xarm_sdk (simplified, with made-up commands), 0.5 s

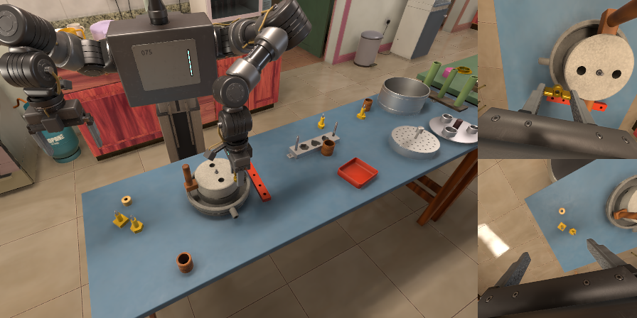R 471 -277 325, 0 0 -100, 0 100 0, 110. L 542 142 157, -1 0 -100, -100 -8 1, 48. Base. Camera 1101 12 762, -71 17 -68, 26 97 -2
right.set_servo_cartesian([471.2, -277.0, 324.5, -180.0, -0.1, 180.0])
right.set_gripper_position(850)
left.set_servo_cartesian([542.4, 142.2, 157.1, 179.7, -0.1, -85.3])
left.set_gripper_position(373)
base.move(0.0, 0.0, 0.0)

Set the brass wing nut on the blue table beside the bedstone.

right.set_servo_cartesian([470.7, -277.6, 324.6, -180.0, 0.0, 179.9])
left.set_servo_cartesian([612.8, 188.3, 89.9, 180.1, -0.2, -94.2])
left.set_gripper_position(300)
